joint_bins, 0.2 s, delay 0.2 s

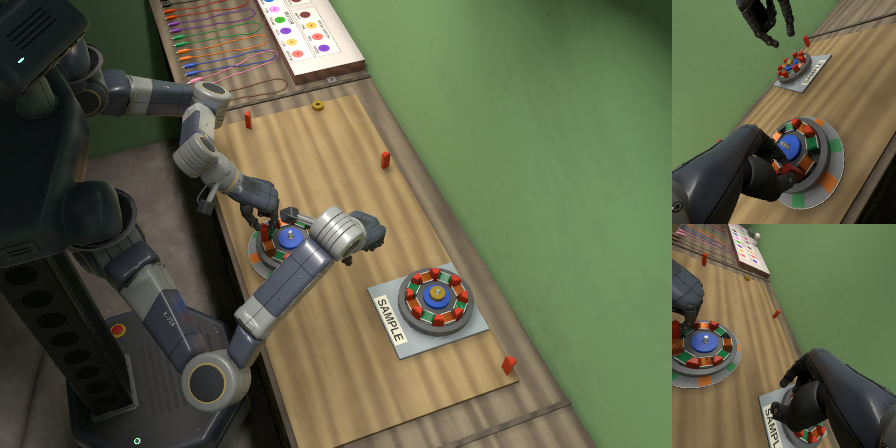R joints 64 75 -61 91 89 -84 -22, 504 -280 998, 0 1 -100, 71 71 0, 12, tips 15 28 124, 15 67 125, 7 43 74, -10 40 66, -21 39 60. L joints 4 60 -78 112 27 -100 68, 372 -80 898, 2 0 -100, -93 37 -2, 2, tips 15 -36 124, 16 -60 126, 7 -45 63, -10 -42 56, -22 -41 51. Torso joints 523. Base. Camera 221 -947 2011, 22 58 -79, 94 -34 0

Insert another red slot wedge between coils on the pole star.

128 128 128 128 128 128 128 32 128 128 128 128 128 128 128 128 128 128 128 128 128 128 128 131 123 123 126 123 133 128 0 128 128 128 128 128 128 128 128 128 128 128 128 128 128 128 128 128 128 128
